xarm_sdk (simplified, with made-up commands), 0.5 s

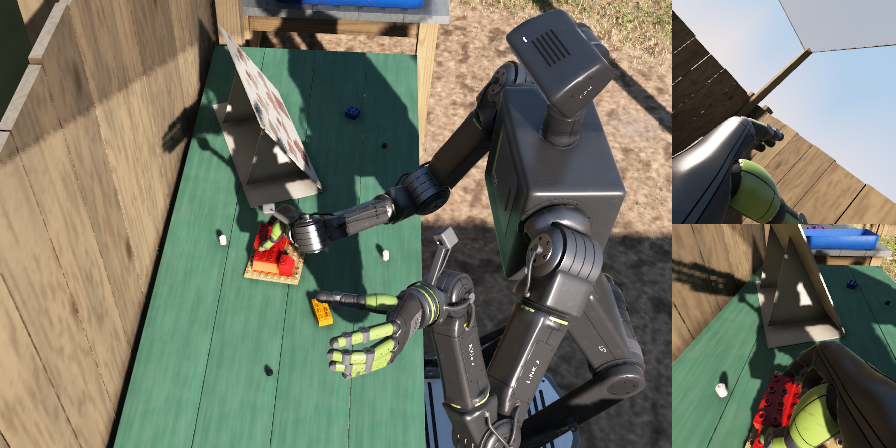R 563 -190 73, 59 -13 -80, -21 -98 1, 39, tips 15 9 125, 14 82 125, 6 45 63, -10 43 56, -22 42 51. L 433 445 622, 98 9 16, 14 -92 -35, 96, tips 15 12 123, 21 -106 124, 4 -106 125, -13 -107 122, -28 -104 102. Base. Camera 457 1074 1512, -3 -67 -74, -100 3 2
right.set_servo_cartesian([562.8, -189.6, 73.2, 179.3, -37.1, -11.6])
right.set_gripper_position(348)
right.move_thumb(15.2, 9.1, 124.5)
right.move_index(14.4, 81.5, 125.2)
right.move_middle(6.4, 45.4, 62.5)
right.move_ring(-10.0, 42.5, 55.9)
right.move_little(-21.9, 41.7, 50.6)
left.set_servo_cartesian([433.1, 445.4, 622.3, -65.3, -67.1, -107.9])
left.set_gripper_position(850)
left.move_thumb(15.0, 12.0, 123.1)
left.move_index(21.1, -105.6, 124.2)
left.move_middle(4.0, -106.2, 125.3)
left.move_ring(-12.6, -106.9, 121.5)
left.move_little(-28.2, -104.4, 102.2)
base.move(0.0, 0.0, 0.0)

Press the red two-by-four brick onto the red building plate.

right.set_servo_cartesian([564.0, -189.7, 58.4, 179.7, -37.7, -10.8])
right.set_gripper_position(212)
right.move_thumb(15.2, 37.1, 120.5)
right.move_index(17.3, 54.6, 120.3)
right.move_middle(6.4, 45.4, 62.4)
right.move_ring(-10.0, 43.1, 55.8)
right.move_little(-21.5, 41.8, 50.5)
left.set_servo_cartesian([433.3, 445.4, 622.2, -65.3, -67.1, -107.9])
